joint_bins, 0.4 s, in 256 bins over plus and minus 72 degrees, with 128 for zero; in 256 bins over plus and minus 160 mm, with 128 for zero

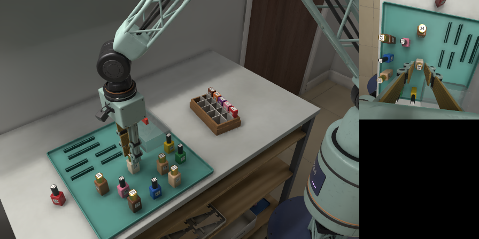R joints -11 37 101 0 43 -37, 790 145 89, 0 0 -100, 73 -68 0, 37. Torso joints 23. Base. Camera 528 831 827, 11 -76 -64, -99 -13 -2

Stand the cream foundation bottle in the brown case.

128 127 128 128 129 128 25 128 128 128 128
